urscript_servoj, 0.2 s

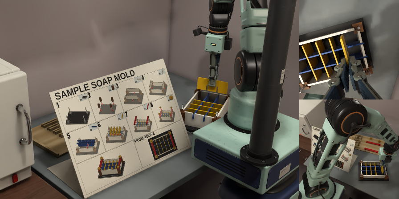R joints 41 26 1 114 -1 40 -61, 368 -281 134, 0 0 -100, 38 -92 0, 3. Torso joints 427. Base. Camera -543 996 796, 62 -65 -43, -71 -70 3
servoj([0.7094, 0.4514, 0.0216, 1.9921, -0.0177, 0.6962, -1.0674])
rq_move(250)
set_torso([0.427])
set_base([0.000, 0.000, 0.0000])

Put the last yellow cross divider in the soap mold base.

servoj([0.7031, 0.4822, 0.0187, 2.0069, -0.0235, 0.6444, -1.0597])
rq_move(255)
